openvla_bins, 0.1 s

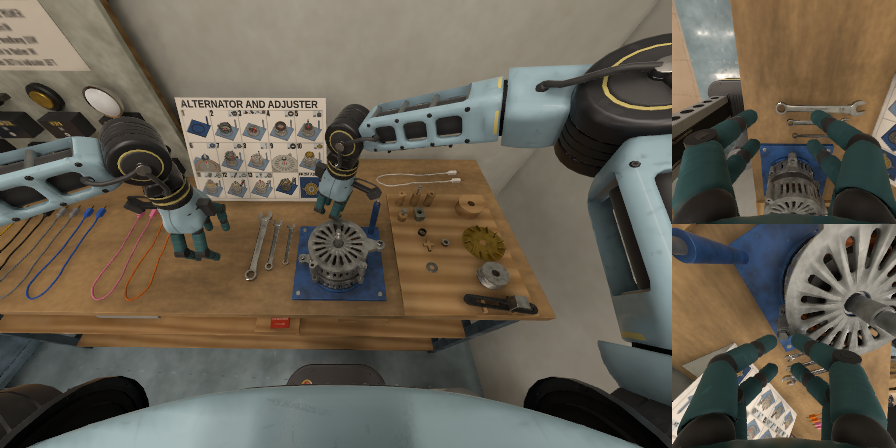R -10 -38 571, -15 51 84, -42 74 -53, 14, tips 18 -15 131, 19 15 131, -19 15 131, -19 -15 131. L -258 33 483, 0 58 82, 1 -82 58, 55, tips 19 35 132, 19 -36 131, -19 -35 131, -19 35 131. Base. Head 0 54. Camera 577, 0 -58 -81

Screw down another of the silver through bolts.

129 131 126 128 103 93 31 128 128 128 128 128 128 128 128 128 128 128 128 128 128 128 128 128 128 125 128 128 128 128 128 128 128 128 128 128 128 128 128 128 128 128 128
